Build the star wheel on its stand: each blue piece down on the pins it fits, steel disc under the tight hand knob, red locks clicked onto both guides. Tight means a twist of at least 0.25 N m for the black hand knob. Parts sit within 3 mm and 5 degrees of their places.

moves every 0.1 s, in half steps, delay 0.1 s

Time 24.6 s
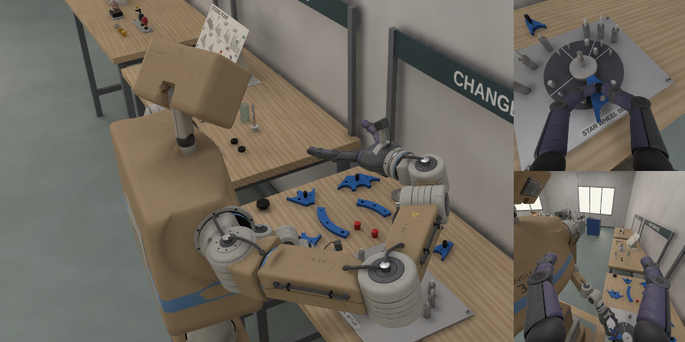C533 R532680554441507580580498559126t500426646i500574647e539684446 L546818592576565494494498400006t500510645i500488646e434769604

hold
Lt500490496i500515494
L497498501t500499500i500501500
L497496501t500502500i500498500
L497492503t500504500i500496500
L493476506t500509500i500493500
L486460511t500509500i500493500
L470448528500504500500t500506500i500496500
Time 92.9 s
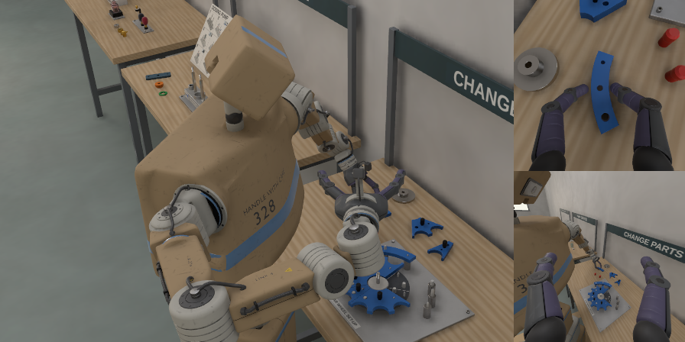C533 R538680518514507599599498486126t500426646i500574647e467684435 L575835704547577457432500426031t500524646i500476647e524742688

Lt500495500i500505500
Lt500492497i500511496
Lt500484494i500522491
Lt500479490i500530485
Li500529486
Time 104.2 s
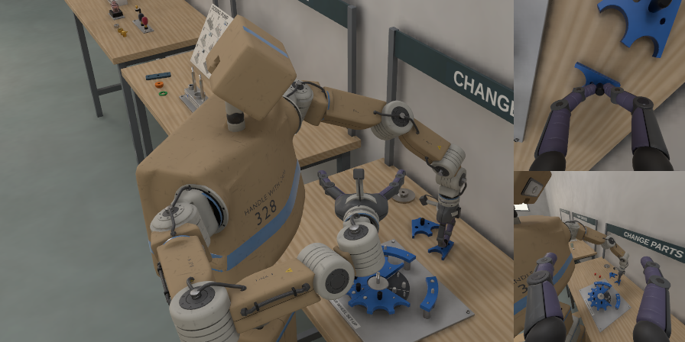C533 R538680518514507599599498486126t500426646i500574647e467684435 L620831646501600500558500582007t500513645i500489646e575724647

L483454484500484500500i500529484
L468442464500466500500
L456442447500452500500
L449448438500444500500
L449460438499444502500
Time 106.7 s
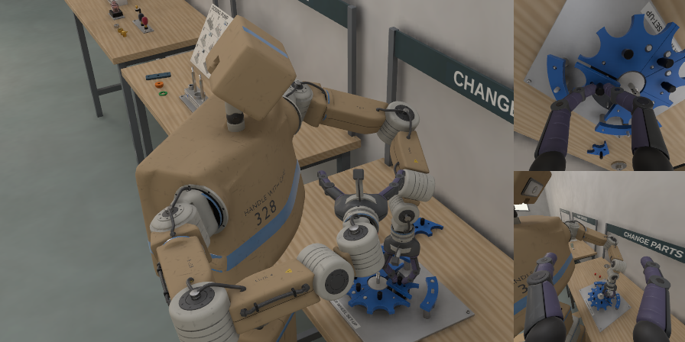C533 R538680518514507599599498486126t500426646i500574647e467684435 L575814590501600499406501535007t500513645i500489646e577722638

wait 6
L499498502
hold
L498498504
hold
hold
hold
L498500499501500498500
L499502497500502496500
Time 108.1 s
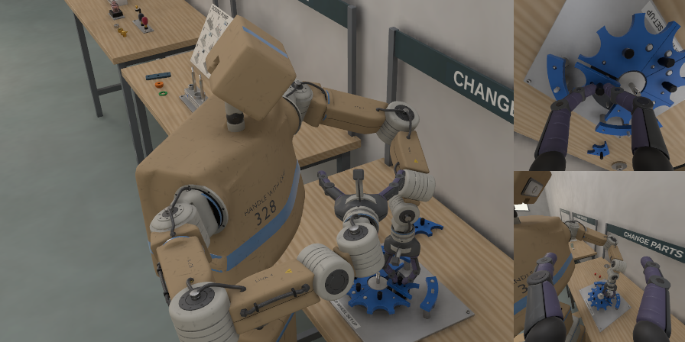C533 R538680518514507599599498486126t500426646i500574647e467684435 L575814590501600499407501535007t500513645i500489646e577722638

L496506498500502496500
L496508500
L497508501501500498500
L499508502
L499508502
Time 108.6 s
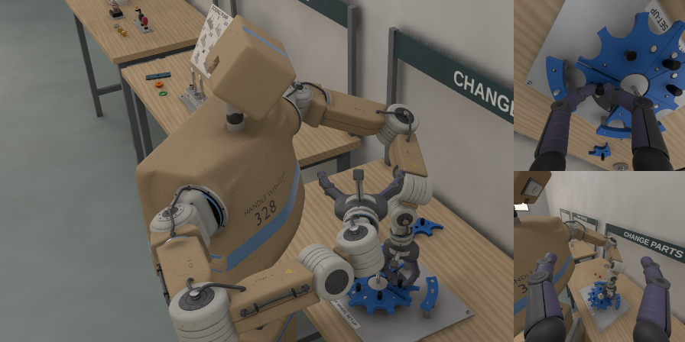C533 R538680518514507599599498486126t500426646i500574647e467684435 L575816589503600500407503536007t500513645i500489646e576723637

L499510502
L499510502
L498508504
L498504504
hold
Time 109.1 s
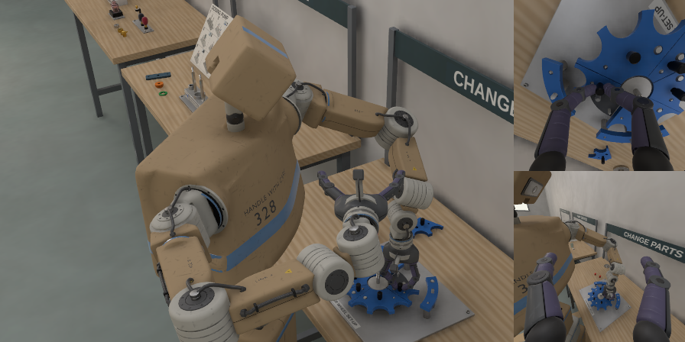C533 R538680518514507599599498486126t500426646i500574647e467684435 L575819589503600500407503536007t500513645i500489646e576725637

hold
Lt500482492i500528485
Lt500491497i500514494
L498498504t500501500i500500501
L498496504t500502500i500498500
L499492506500502500500t500504500i500496500
L504480520500508500500t500507500i500492499
L513466539500518500500t500507500i500492500
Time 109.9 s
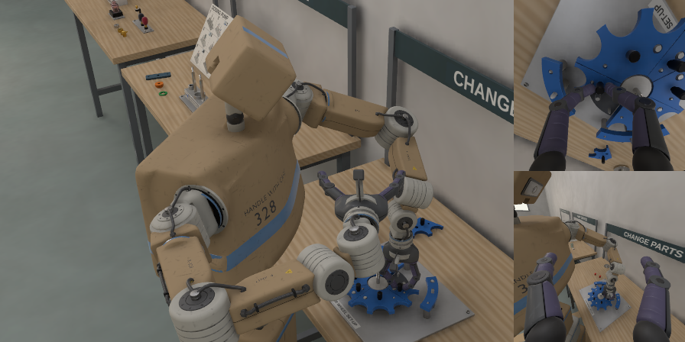C533 R538680517514507599599498486126t500426646i500574647e467684435 L576819590503600500407503537015t500517645i500486646e576725637

L525464572500534500500t500503500
L536466601501550503500i500498501
L540476616501556503500e485454596
L544484623501560503500
L541492619500560500500
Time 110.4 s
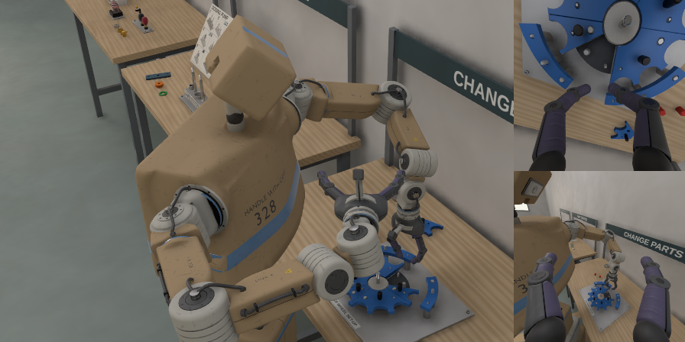C533 R538680518514507599599498486126t500426646i500574647e467684435 L584811612502600499427502569026t500521646i500479647e575715656

L542496622502560501500
L541498619502560501500
L543502620502560501500
L543506620500560500500
L542510617500560500500
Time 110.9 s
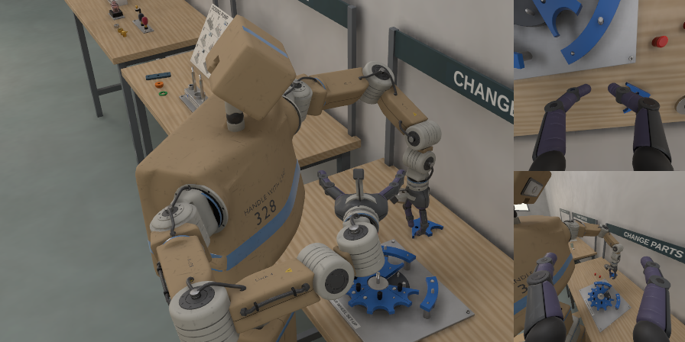C533 R538680518514507599599498486126t500426646i500574647e467684435 L597812643501600499472501596025t500521646i500479647e567709675

L540518616503560499500e498498504
L540524612503558499500
L532528589501546498500
L523530565501534498500
L513528539503522497500
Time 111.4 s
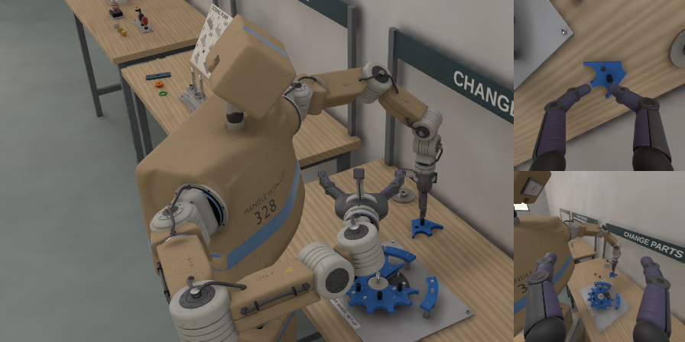C533 R538680518514507599599498486126t500426646i500574647e467684435 L607818670500600498519501598025t500521646i500479647e565710676

L504520515
L498510504501502498500
hold
hold
hold
hold
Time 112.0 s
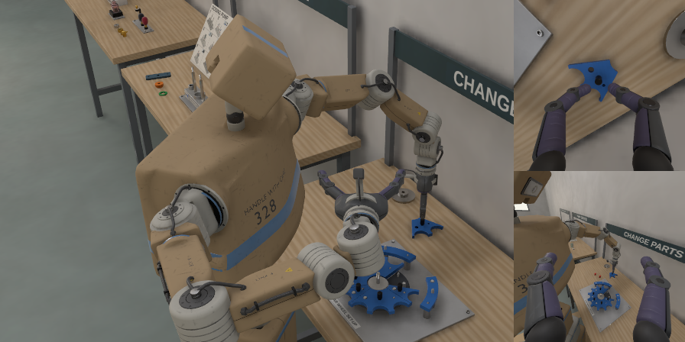C533 R538680518514507599599498486126t500426646i500574647e467684435 L609822674501600499525500597025t500521646i500479647e566714673

L496496498
L495494496
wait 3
L496512498502500501500
L496526498t500495501i500506500
L496534498t500490501
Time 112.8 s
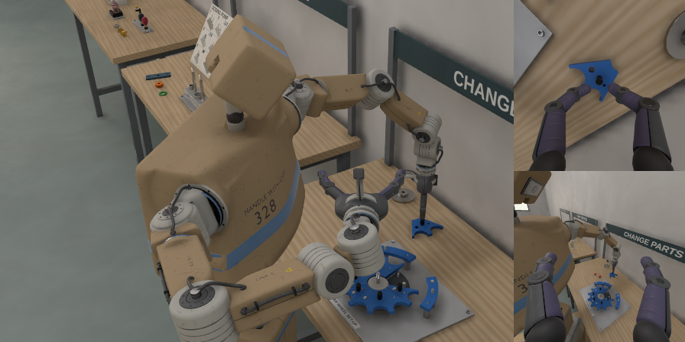C533 R538680518514507599599498486126t500426646i500574647e467684435 L609823674501600500525500597025t500521646i500479647e567714673

L496532498t500496500i500506500
L496522498t500495500i500506500
L498512499t500494498i500508497
Lt500486494i500519491
Lt500482491i500527486
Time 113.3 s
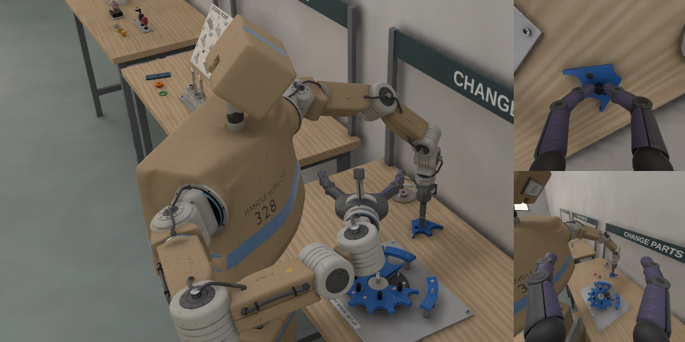C533 R538680518514507599599498486126t500426646i500574647e467684435 L608831673500600500525500597010t500513646i500486647e568721668

Lt500481490i500527485
Li500528485
L495492498t500481491
L493474490500496500500
L489452480500490500500
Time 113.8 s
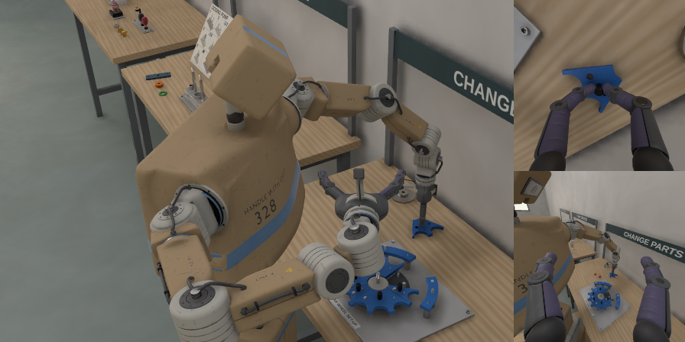C533 R538680518514507599599498486126t500426646i500574647e467684435 L608831673501600500525500597007t500512645i500488646e567721668

L477438453500474500500
L464432425500458500500t500484492i500525487
L457440404500448500500t500482491i500527486e495464520
L456452397500444500500t500480490i500529484
L455462394500442500500
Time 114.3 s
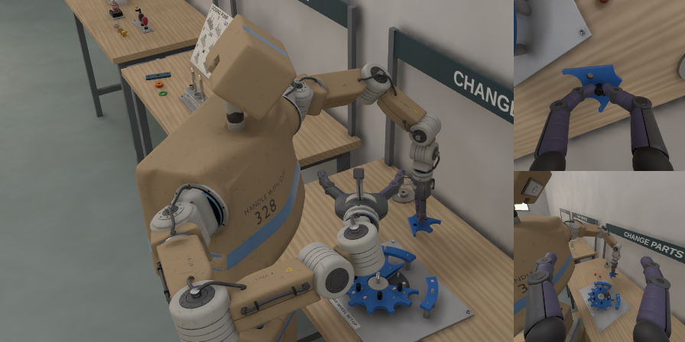C533 R538680518514507599599498486126t500426646i500574647e467684435 L602817659501600500498500600007t500512645i500488646e565710677

L454468392499442502500
L454476392499440502500
L453482394500440500500
L452486391500438500500
L453488394499440502500e534516434
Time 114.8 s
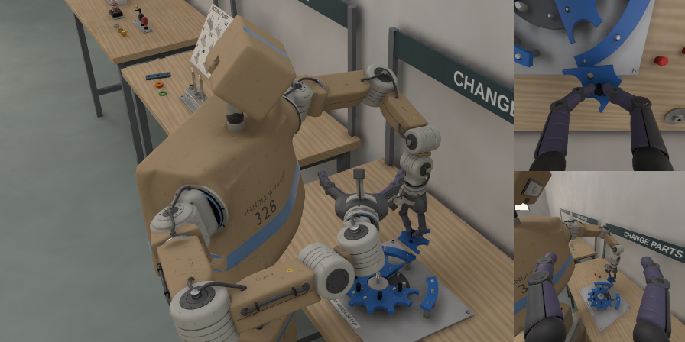C533 R538680518514507599599498486126t500426646i500574647e467684435 L591810632501600501448500586007t500511645i500488646e569711671

L454494392497438501500e534516423
L456500397498440499500e527526420
L461510417500452500500e519528428
L471516439500464500500
L483520468500480500500
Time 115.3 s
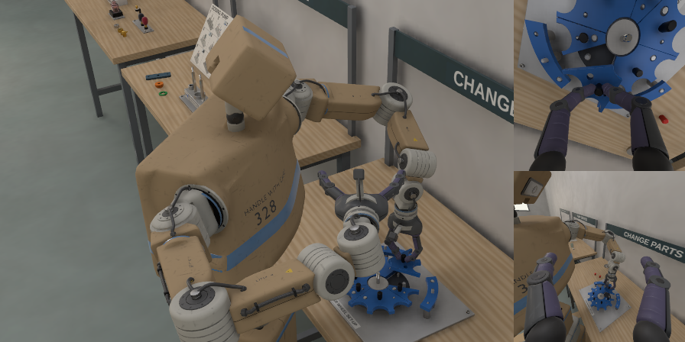C533 R538680518514507599599498486126t500426646i500574647e467684435 L579810606500600500413500550007t500511645i500488646e576717653

L493518490
hold
L498502504
L499498502498500499500
hold
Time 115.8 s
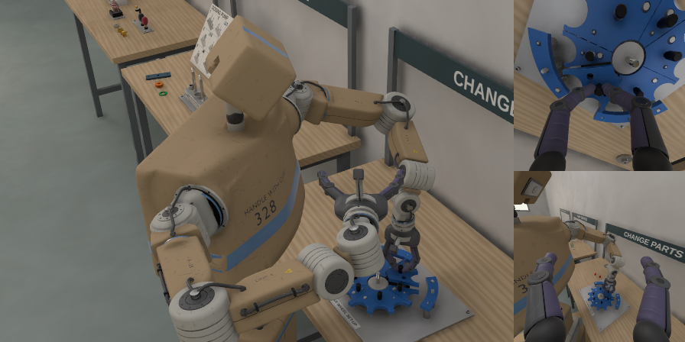C533 R538680518514507599599498486126t500426646i500574647e467684435 L577814601500600501409500542007t500511645i500488646e576720648

hold
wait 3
L498498504
hold
hold
hold
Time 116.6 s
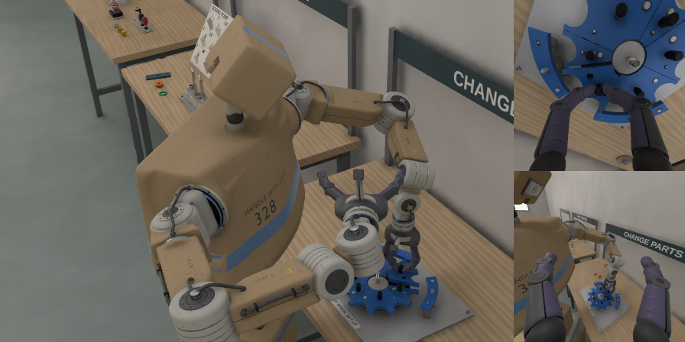C533 R538680518514507599599498486126t500426646i500574647e467684435 L578814602500600500409500542007t500511645i500488646e576720649

L497498501500498500500
L498500499503494499500
L498504499503492499500
L498506499
L497508501
L497508501
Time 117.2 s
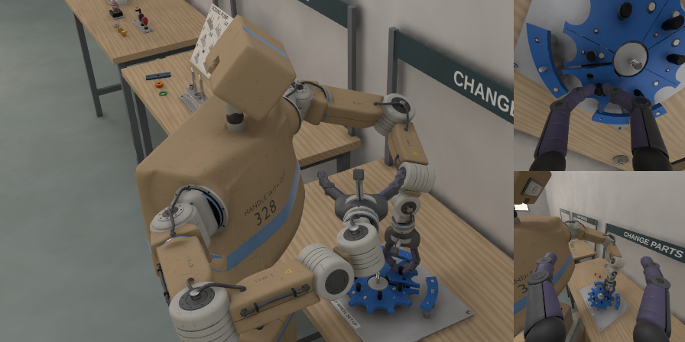C533 R538680518514507599599498486126t500426646i500574647e467684435 L578816601500600501408500538007t500511645i500488646e576721648

L497508503
L497508503
L499508502
L499510502
hold
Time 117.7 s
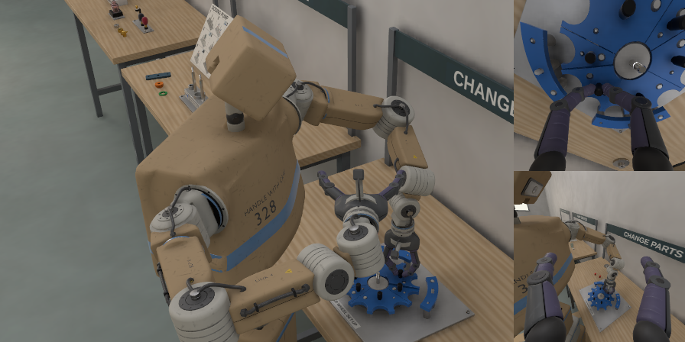C533 R538680518514507599599498486126t500426646i500574647e467684435 L578818601501600501408500538007t500511645i500488646e575722647

L498502504
hold
L498500504
hold
Lt500490495i500516493
L498498504t500499500i500501500
Lt500502500i500498500
L498496504t500504500i500496500
L501486513500494500500t500511500i500490500
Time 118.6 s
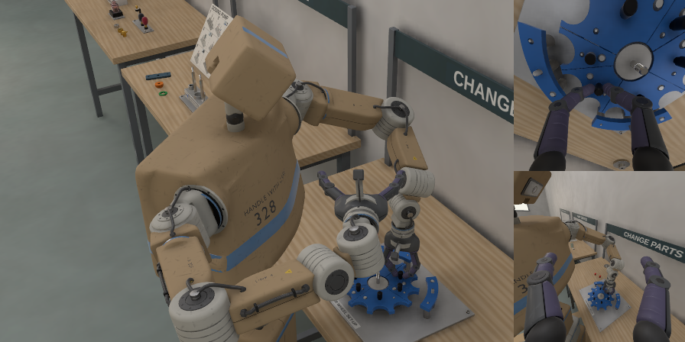C533 R538680518514507599599498486126t500426646i500574647e467684435 L578819601501600501408500538012t500514646i500485646e575723647

L504472530498480499500t500518500i500481500
L508466561498460499500t500514500i500486500
L514468596497436501500i500492500
L520474621494418499500i500499500
L523482631490412498500
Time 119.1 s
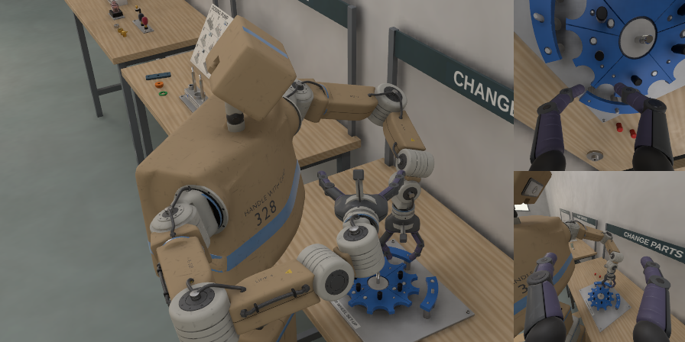C533 R538680517514507599599498486126t500426646i500574647e467684435 L581813616500600500400500504045t500531646i500469646e573719660

L516490610490426498500
L512494580493446497500
L509496554493460497500
L506496544495468498500e467494535
L505496544495468498500e458510536
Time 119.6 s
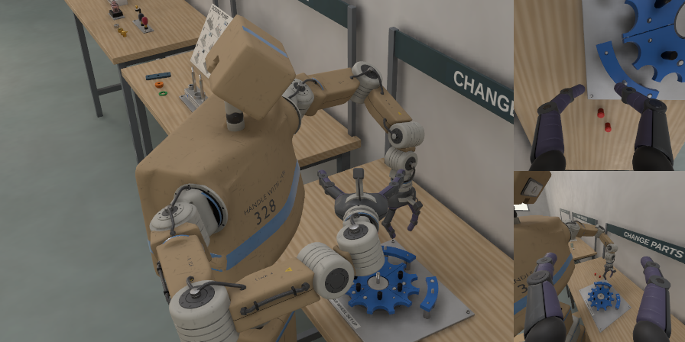C533 R538680518514507599599498486126t500426646i500574647e467684435 L585811639504600493413500451045t500531646i500470646e560712682

L503496547495468496500e452522533
L503498547494470493500e449524532
L504498545494470493500e450522528
L506498544494470493500e450524524
L507498543494470493500e452526520
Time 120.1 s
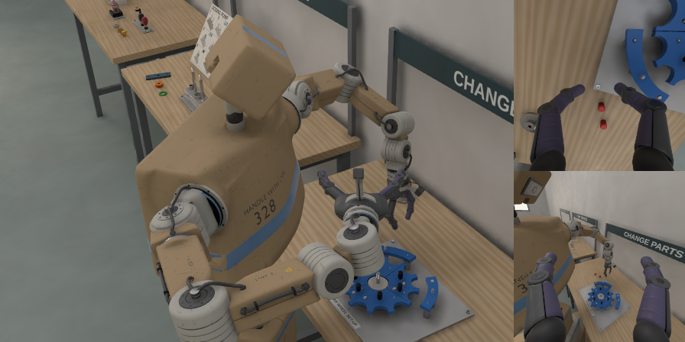C533 R538680518514507599599498486126t500426646i500574647e467684435 L587811651510599490429500429045t500531646i500470646e548716691

L505498544494468493500e451528517
L504500550493464490500e442532516
L508500569494452484500e423540516
L513502589494440480500e407550511
L515504603494428473500e393572494
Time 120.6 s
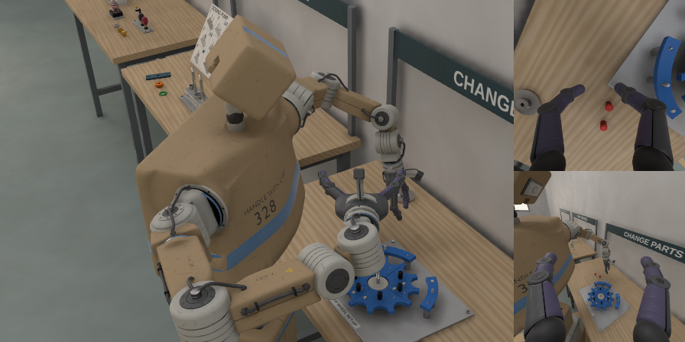C533 R538680518514507599599498486126t500426646i500574647e467684435 L591812665523597490458500409045t500531646i500470646e533723696

L517506613495420467500e389594468
L518510616499418462500e395608440
L518516616505416460500e414614413
L520522612512416459500e439608396
L519528605519418462500e473580409
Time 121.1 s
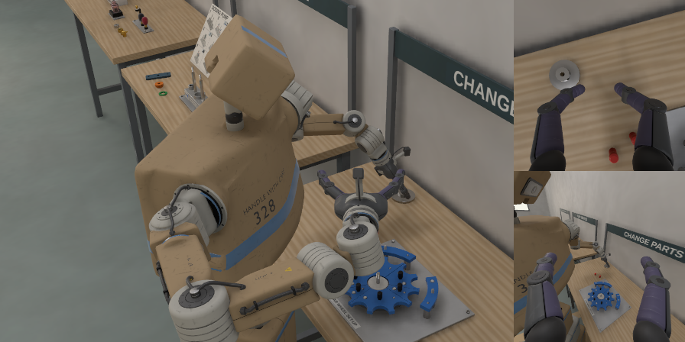C533 R538680518514507599599498486126t500426646i500574647e467684435 L597815696550585514528499404045t500531646i500470646e507746687

L515534590521428468500e504550438
L513536569520444474500
L511530544517464481500
L508520521511482490500
L505508504507494494500
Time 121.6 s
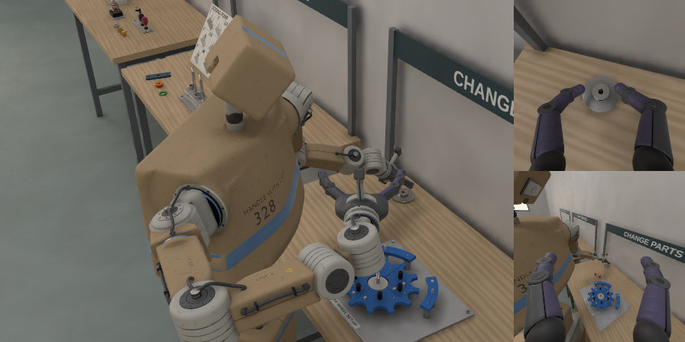C533 R538680518514507599599498486126t500426646i500574647e467684435 L600824716551570550570500429045t500531646i500470646e507758672

hold
L502496496501500498500
L502496496
hold
hold
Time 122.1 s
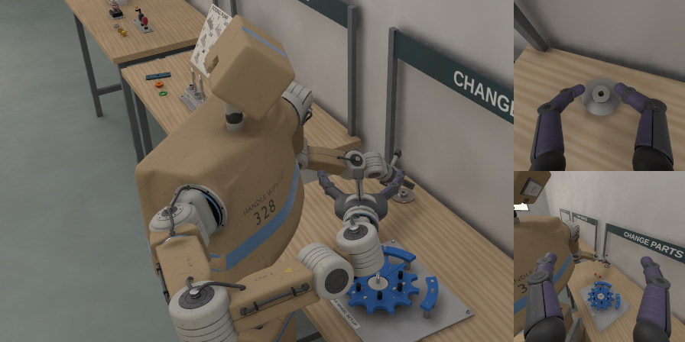C533 R538680518514507599599498486126t500426646i500574647e467684435 L600825716551568552571500430045t500531646i500470646e509759671

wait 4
L498498499
hold
hold
L498512499
L500528500t500495500i500505500
L501534498t500490500
L501532498t500496500i500505500
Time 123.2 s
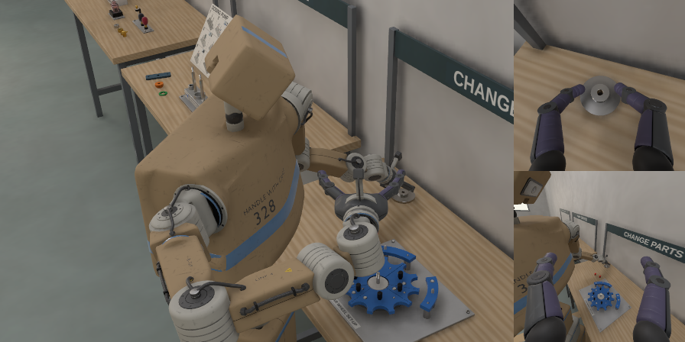C533 R538680518514507599599498486126t500426646i500574647e467684435 L601828716551568552571500430043t500530646i500471646e511760670

L498524499t500496500i500505500
L496514500t500498500i500505500
Lt500496499i500505499
L496498498t500491497i500513496
L498498499t500485495i500520492
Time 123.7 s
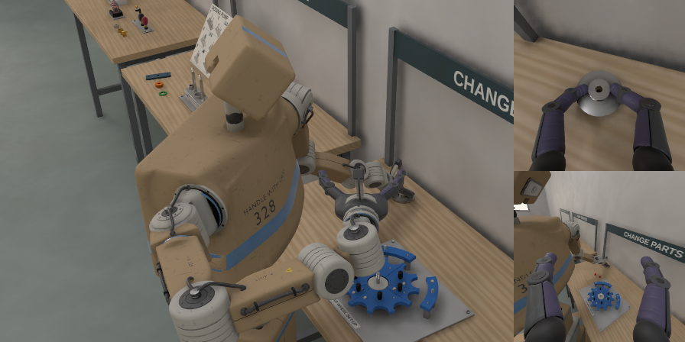C533 R538680518514507599599498486126t500426646i500574647e467684435 L601833716552568552571500430031t500524646i500476647e514761668

Li500521492
Lt500490497i500515495
Lt500494499i500509498
L496494498
L496478494500504500500
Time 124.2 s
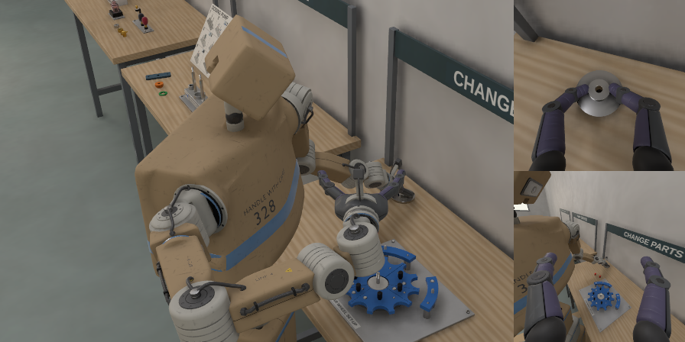C533 R538680518514507599599498486126t500426646i500574647e467684435 L601833716552568552571500430029t500522646i500477646e514761668

L493458486500508500500e465490519
L486442463501520498500t500493498i500511497e438484527
L476440441498532499500t500504501i500497501e422478527
L471448428498538499500e422476522
L475464438500532500500i500494502e444478517
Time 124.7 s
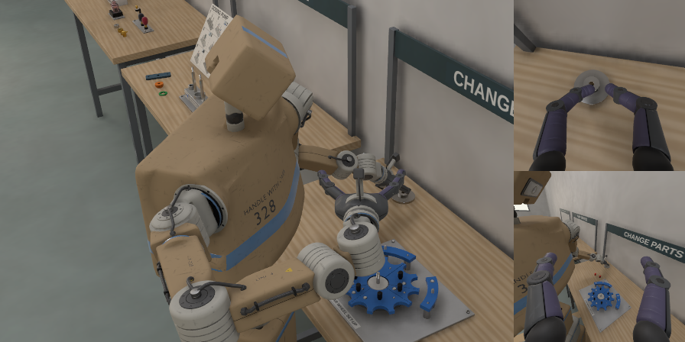C533 R538680518514507599599498486126t500426646i500574647e467684435 L598822707559568543559499419018t500518645i500484645e502758672

L487482466500518500500
hold
hold
hold
hold
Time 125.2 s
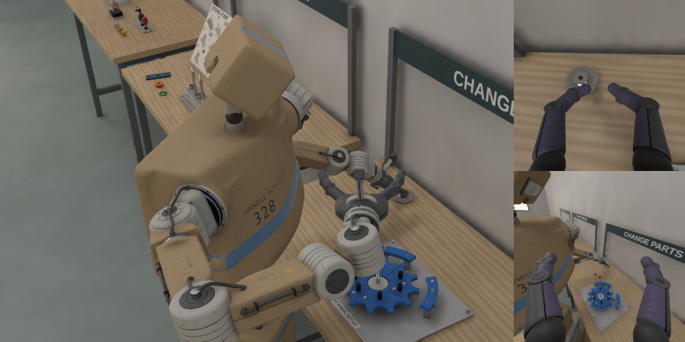C533 R538680518514507599599498486126t500426646i500574647e467684435 L596820701564568536549500413025t500521646i500480646e495755675

L500484511500502500500
L506476527500504500500t500507500i500493500
L513488554500508500500t500510500i500490500
L516510571500510500500
L513528563501508498500
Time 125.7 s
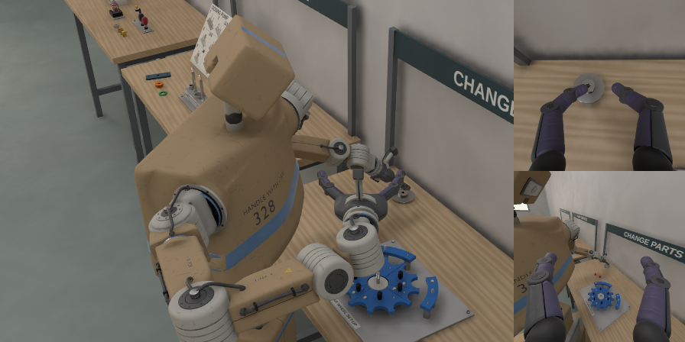C533 R538680518514507599599498486126t500426646i500574647e467684435 L598818708565568534546500411039t500529646i500473646e496753678

L508534541501506498500
L503528519500504500500
L499518506
hold
hold
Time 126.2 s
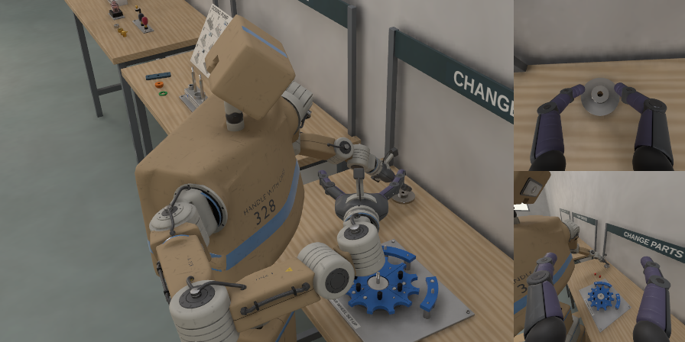C533 R538680518514507599599498486126t500426646i500574647e467684435 L600825716567568531542500409045t500531646i500470646e504753680

hold
hold
L498512499
L500528500
L500534500t500495499i500508499e524508491
L498532499t500500501i500501500e523508493
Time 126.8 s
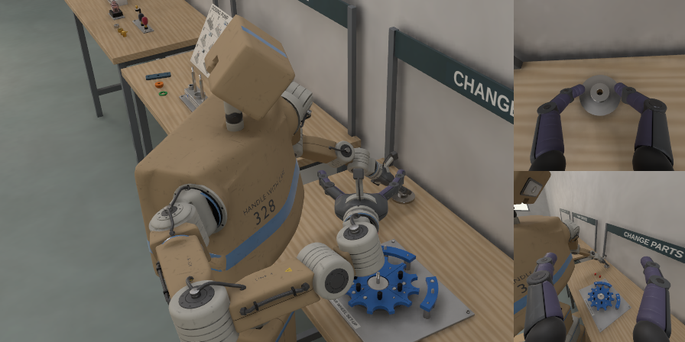C533 R538680518514507599599498486126t500426646i500574647e467684435 L601829716567568531542500409045t500531646i500470646e506754678

L498522499t500493499i500510498
L498514499t500501501i500497501
L498504499t500501500i500497501
Li500495501
Lt500503501i500495501
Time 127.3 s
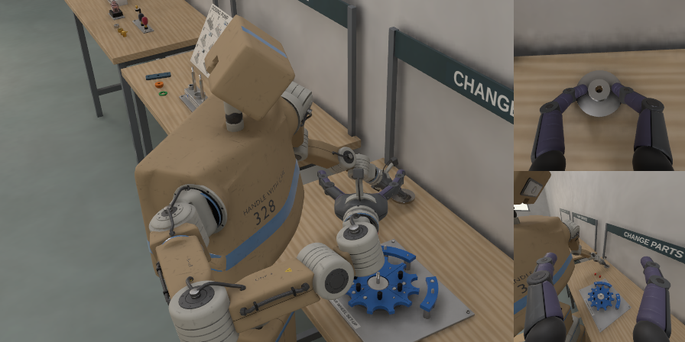C533 R538680518514507599599498486126t500426646i500574647e467684435 L601833716567568531542500409037t500528646i500474646e509755677

L496502500t500503501
Lt500496501i500503501
Lt500495500
Li500505500
L497502501t500495500i500506500
Lt500493498i500511497
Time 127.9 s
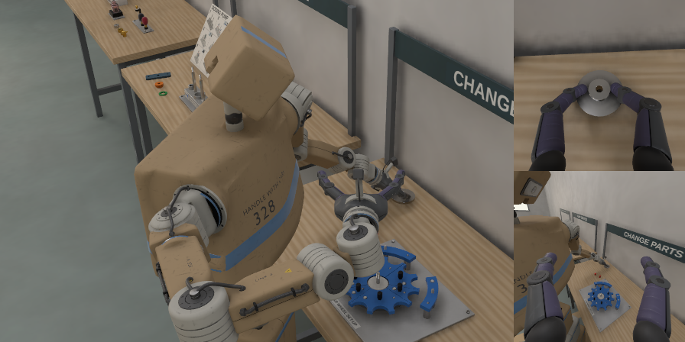C533 R538680518514507599599498486126t500426646i500574647e467684435 L601833716567567531542500409034t500525646i500474647e509755677

Lt500486495i500520493
Lt500481492i500527488
Li500526489
Li500526489
Li500526490
hold
L495498498
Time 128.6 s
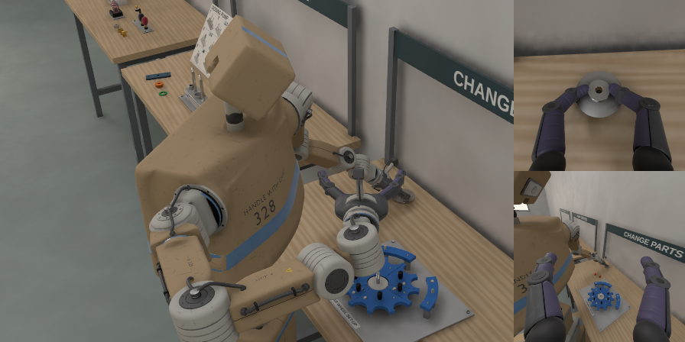C533 R538680518514507599599498486126t500426646i500574647e467684435 L601834716567568531542500409027t500521645i500478646e510755677

L492480494500502500500
L489460484500506500500
L486442463500516500500t500485494i500523491
L475440438500526500500t500512505i500486505
L470444421500534500500i500483507e437466524
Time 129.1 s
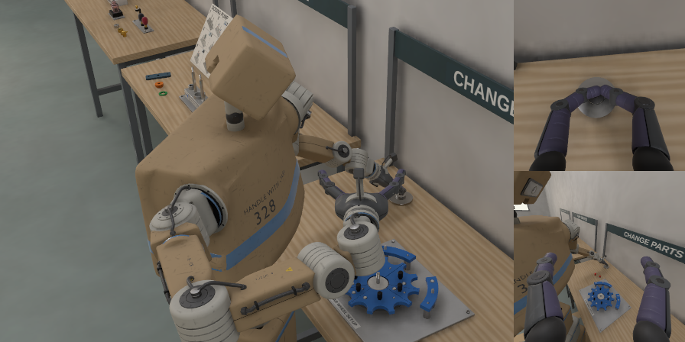C533 R538680518514507599599498486126t500426646i500574647e467684435 L599826710569568526535500406000t500509640i500496640e503753679

L476460432500530500500e456470520
L486482463498518499500
L496494489
hold
hold
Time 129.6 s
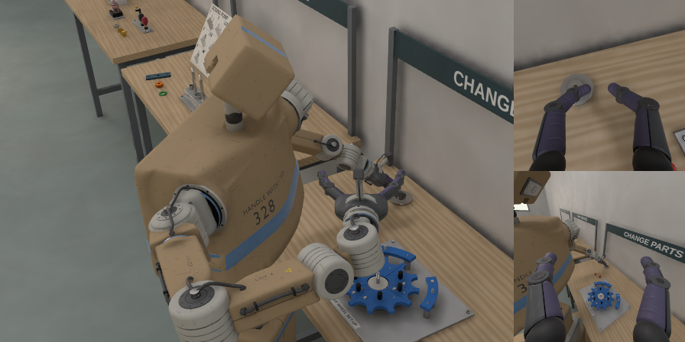C533 R538680518514507599599498486126t500426646i500574647e467684435 L595819699572568514519500402026t500522646i500479647e493748683

hold
L500484511500502500500
L502476525500506500500t500506500i500494500
L508488552500510500500t500509500i500490500
L511512568500514500500t500508500
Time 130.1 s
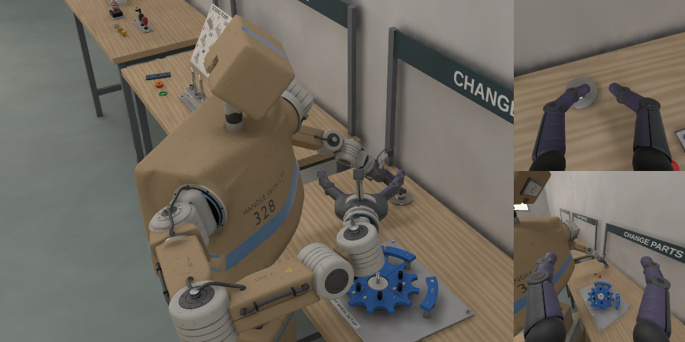C533 R538680518514507599599498486126t500426646i500574647e467684435 L596817702572568512516499401032t500525646i500476647e494746685

L510528561500512500500i500495500
L504536541500508500500
L500528520
L498516505
hold
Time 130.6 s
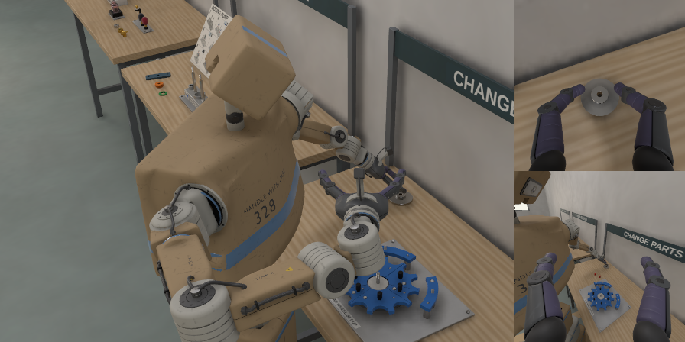C533 R539680518514507599599498486126t500426646i500574647e467684435 L598824714573568506509499400045t500531646i500470647e505745688

hold
hold
hold
L500512500
L500526500503500499500i500501500
L497534501t500494499i500510498
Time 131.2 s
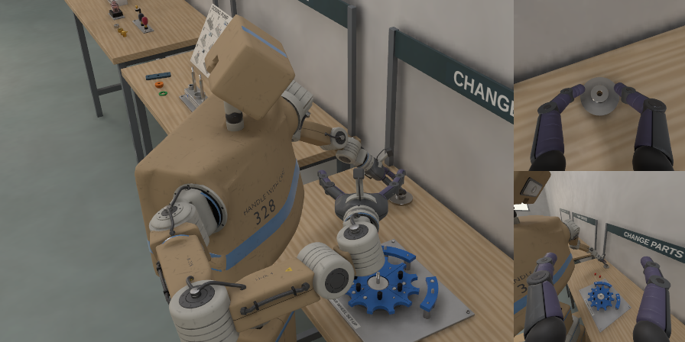C533 R538680518514507599599498486126t500426646i500574647e467684435 L598826714573568506509500400045t500531646i500470647e506746687

L496532500t500499500i500501500
L496524498
L498514499
L498504499
hold
